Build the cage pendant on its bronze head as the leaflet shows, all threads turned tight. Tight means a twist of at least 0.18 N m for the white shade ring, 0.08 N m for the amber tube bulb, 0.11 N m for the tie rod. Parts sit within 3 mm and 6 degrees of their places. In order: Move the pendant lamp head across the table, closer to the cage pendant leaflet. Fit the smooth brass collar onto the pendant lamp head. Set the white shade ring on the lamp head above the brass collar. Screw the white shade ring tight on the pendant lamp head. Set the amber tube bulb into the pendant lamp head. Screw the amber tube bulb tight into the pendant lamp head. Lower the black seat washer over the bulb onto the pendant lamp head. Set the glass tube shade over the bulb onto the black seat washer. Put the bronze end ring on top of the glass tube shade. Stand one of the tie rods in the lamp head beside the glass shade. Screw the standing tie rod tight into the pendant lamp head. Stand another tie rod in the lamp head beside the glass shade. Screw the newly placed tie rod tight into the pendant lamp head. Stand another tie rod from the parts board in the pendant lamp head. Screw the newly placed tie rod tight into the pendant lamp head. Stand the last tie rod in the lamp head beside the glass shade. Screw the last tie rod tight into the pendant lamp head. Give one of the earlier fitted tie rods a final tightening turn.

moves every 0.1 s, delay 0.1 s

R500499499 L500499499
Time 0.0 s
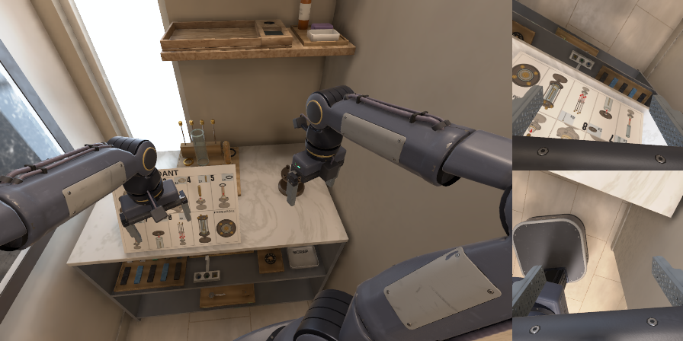C543 R533611345500600500588500548110e566539276 L442628333500600500412500452110e428541261 E470544

R495499496
R489499492
R485499490
R484499489
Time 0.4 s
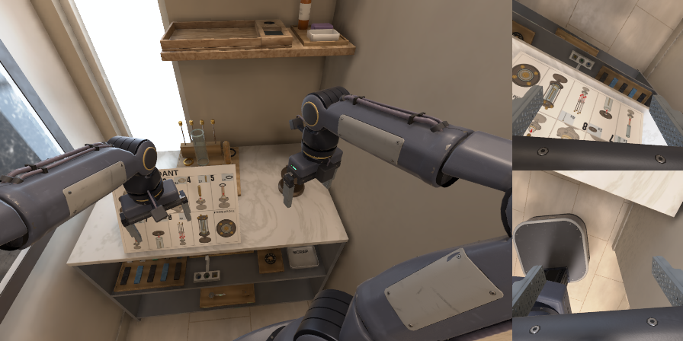C543 R530611344500600500588500548110e566539276 L442628333500600500412500452110e428541261 E470544

R488500491
hold
hold
hold
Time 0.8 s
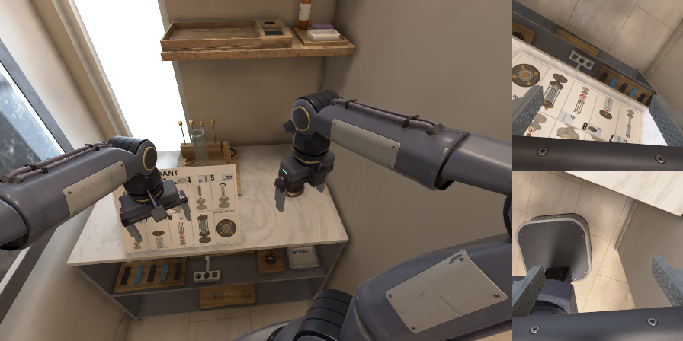C543 R526611341500600500588500548110e567539276 L442628333500600500412500452110e428541261 E470544

hold
hold
R499498498
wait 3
B500500498
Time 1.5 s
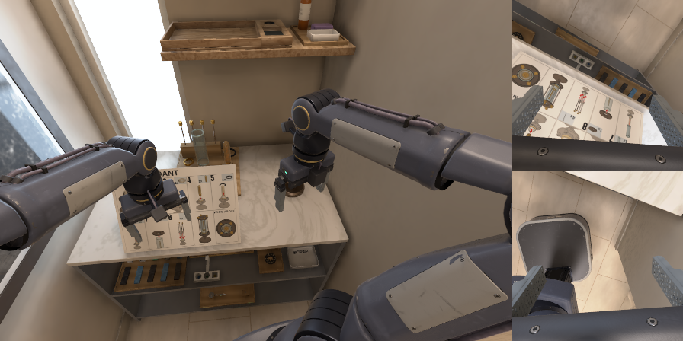C543 R525611341500600500588500548110e567539276 L442628333500600500412500452110e428541261 E470544

B501502493
B502503487
R499499498 B504505480
B505506473
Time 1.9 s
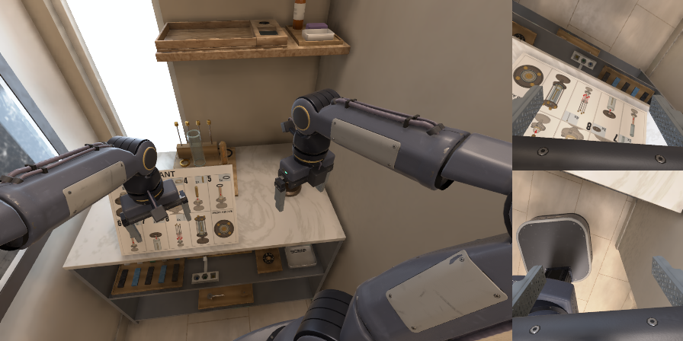C543 R525611341500600500588500548110e567539276 L442628333500600500412500452110e428541261 E470544

B506508467
B506509461
B508511455
B509512448
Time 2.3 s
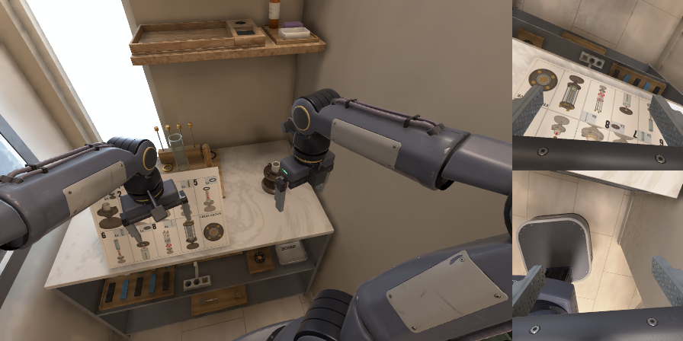C543 R525611341500600500588500548110e567539277 L442628333500600500412500452110e428541260 E470544

B510513444
B511514439
B511515435
B512516430
